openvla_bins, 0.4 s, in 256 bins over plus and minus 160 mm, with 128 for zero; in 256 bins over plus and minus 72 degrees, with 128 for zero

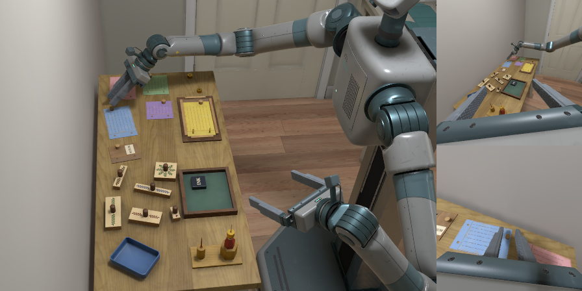R -385 -170 1983, -68 68 28, -37 -65 66, 33. L 141 106 1340, -57 -24 78, 79 -43 44, 128. Base. Camera 1319, 6 -72 -69

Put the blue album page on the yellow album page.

122 146 142 129 128 128 65 128 128 128 128 128 128 255 128 128 128
